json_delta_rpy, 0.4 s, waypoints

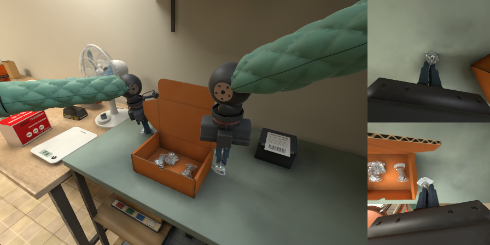R 673 -29 121, 6 -3 -100, 26 -96 5, 4. L 807 329 15, 17 -17 -97, -69 -72 0, 4. Base. Camera 307 -101 452, 76 39 -52, 47 -88 3

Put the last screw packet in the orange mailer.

{"right": {"position": {"x": 3.1, "y": 116.8, "z": -11.8}, "rotation": {"roll": 3.6, "pitch": -4.0, "yaw": -13.5}, "grip": 0.00}, "left": {"position": {"x": -0.1, "y": 0.1, "z": -0.1}, "grip": 0.00}}
